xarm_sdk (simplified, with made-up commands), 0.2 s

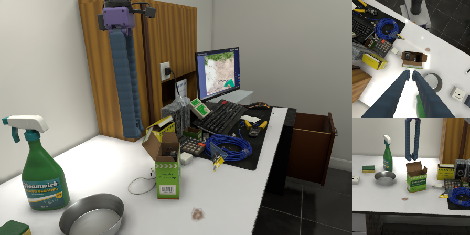R 933 -312 200, -1 0 -100, 35 94 0, 11. Camera 981 312 449, -26 -90 -34, -96 28 -3
arm.set_servo_cartesian([932.8, -311.7, 200.0, -179.8, -0.8, 159.4])
arm.set_gripper_position(49)

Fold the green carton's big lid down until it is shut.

arm.set_servo_cartesian([924.1, -309.4, 172.6, -179.8, -0.1, 159.4])
